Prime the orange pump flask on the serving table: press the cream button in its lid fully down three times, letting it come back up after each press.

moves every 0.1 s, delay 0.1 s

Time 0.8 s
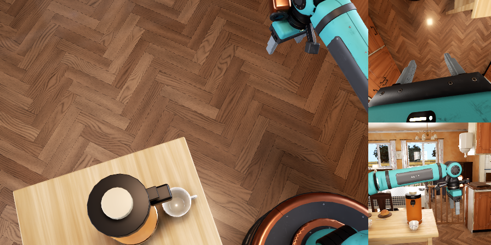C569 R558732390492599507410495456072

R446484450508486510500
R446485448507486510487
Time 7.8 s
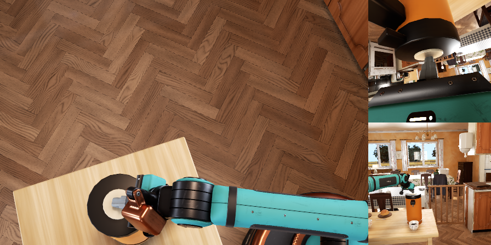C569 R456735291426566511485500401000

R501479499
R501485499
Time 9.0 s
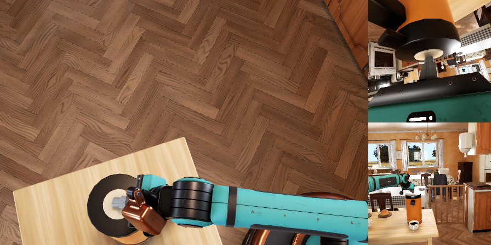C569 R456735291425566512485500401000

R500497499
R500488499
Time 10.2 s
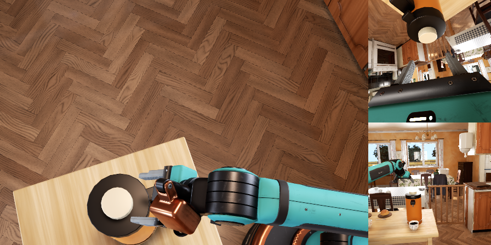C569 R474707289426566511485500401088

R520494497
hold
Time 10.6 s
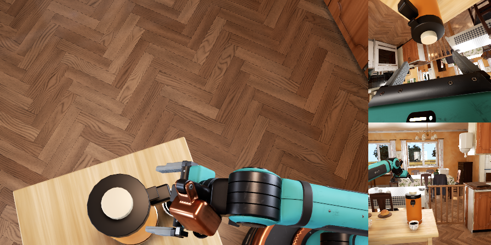C569 R481705288426566511485500401110

hold
hold
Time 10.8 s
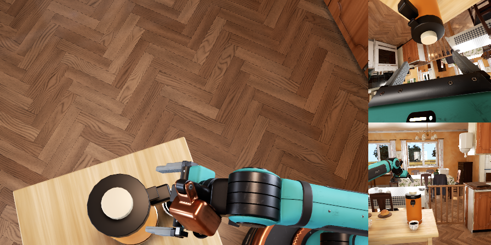C569 R481705288426567511485500401110

hold
hold
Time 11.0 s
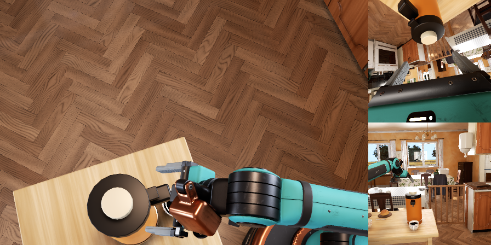C569 R481705288426567511485500401110

hold
hold
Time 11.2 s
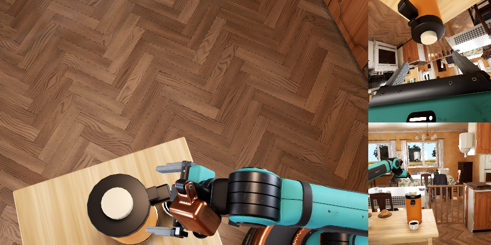C569 R481705288426567511485500401110

hold
hold
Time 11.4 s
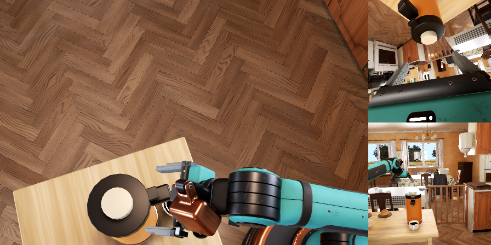C569 R481705288426567511485500401110

done
